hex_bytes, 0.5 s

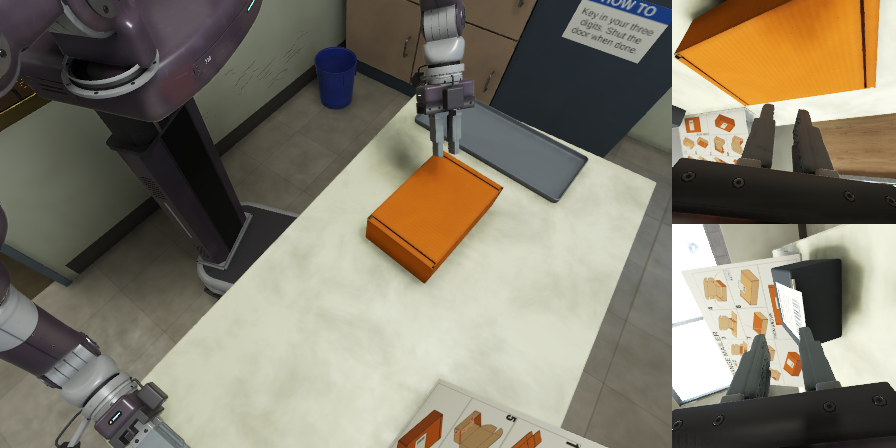R -225 605 -37, 76 29 -58, -23 96 17, 32. L 211 536 486, 13 79 -60, 98 0 20, 22. Base. Camera 1519, -1 86 51, 100 1 0

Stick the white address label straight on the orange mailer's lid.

7F09169C09B080F7F1AA28007FF800800800800C41800800800
